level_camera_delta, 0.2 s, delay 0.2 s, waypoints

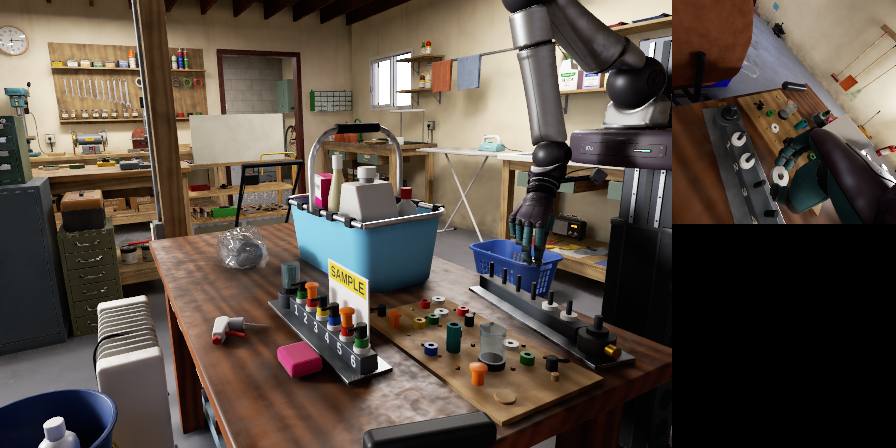R 417 296 920, 0 100 0, -64 0 -77, 22, tips 14 25 125, 24 61 125, 6 63 125, -10 42 56, -22 41 51. Base. Camera 435, -1 22 97, 100 3 0

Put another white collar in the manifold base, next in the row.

R501515503501499500485t502515496i499493498m500493497r500499501l501498501 B500500500
